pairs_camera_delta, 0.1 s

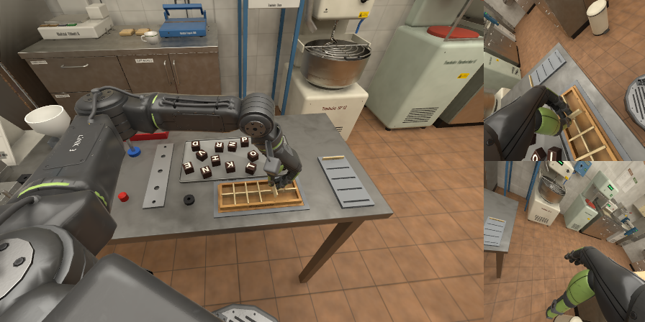R 533 45 144, 0 69 73, 45 -65 62, 96, tips 15 -12 123, 21 106 124, 4 106 125, -13 107 122, -28 104 102. L 89 58 536, -22 65 73, -97 -6 -23, 0, tips 14 -39 124, 24 -54 125, 6 -53 125, -10 -42 56, -22 -42 51. Base. Head 27 47. Camera 484, 0 -69 -73

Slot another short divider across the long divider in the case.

R: position x=+0 y=+0 z=+0 rotation rx=+0.0 ry=+0.1 rz=-0.1 | L: position x=-1 y=+4 z=+3 rotation rx=+0.0 ry=+0.1 rz=+0.8 thumb thumb_x=+2 thumb_y=-12 thumb_z=-4 index index_x=-1 index_y=+7 index_z=-3 middle middle_x=+0 middle_y=+6 middle_z=-3 ring ring_x=+0 ring_y=+0 ring_z=+0 little little_x=+1 little_y=+1 little_z=+0 | base forward=+0 left=+0 turn_left=+0.0
